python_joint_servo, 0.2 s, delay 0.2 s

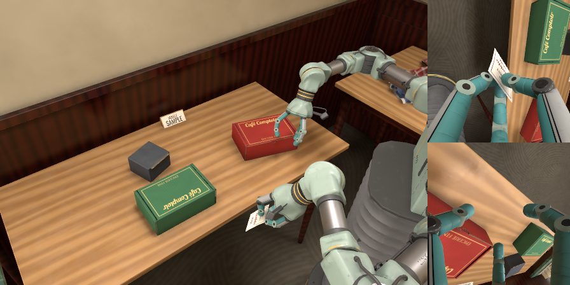R joints 85 48 -85 107 -104 78 147, 497 -135 930, 8 46 -88, 36 81 46, 76, tips 0 -46 147, 40 23 146, -40 23 146. L joints 105 67 -95 135 -137 96 47, 458 292 999, 50 -2 -86, 86 11 50, 0, tips 0 12 145, 6 0 146, -5 0 146. Torso joints 324. Base. Camera 345 884 1796, 31 -68 -67, -91 -42 0
right.servo_j([1.490, 0.838, -1.481, 1.871, -1.815, 1.369, 2.561])
right.gripper.move(0.076)
right.move_thumb(0.000, -0.046, 0.147)
right.move_index(0.040, 0.023, 0.146)
right.move_middle(-0.040, 0.023, 0.146)
left.servo_j([1.825, 1.175, -1.649, 2.363, -2.385, 1.674, 0.821])
left.gripper.move(0.000)
left.move_thumb(0.000, 0.012, 0.145)
left.move_index(0.006, 0.000, 0.146)
left.move_middle(-0.005, 0.000, 0.146)
torso.move(0.324)
base.move(0.000, 0.000, 0.000)

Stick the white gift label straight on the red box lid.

right.servo_j([1.469, 0.915, -1.456, 1.816, -1.805, 1.363, 2.643])
right.gripper.move(0.077)
right.move_thumb(0.000, -0.047, 0.147)
right.move_index(0.041, 0.023, 0.146)
left.servo_j([1.745, 0.913, -1.589, 2.236, -2.344, 1.549, 0.789])
left.gripper.move(0.002)
left.move_thumb(0.000, 0.006, 0.142)
left.move_index(-0.008, 0.005, 0.137)
left.move_middle(0.010, 0.006, 0.137)
base.move(0.000, 0.000, 0.001)
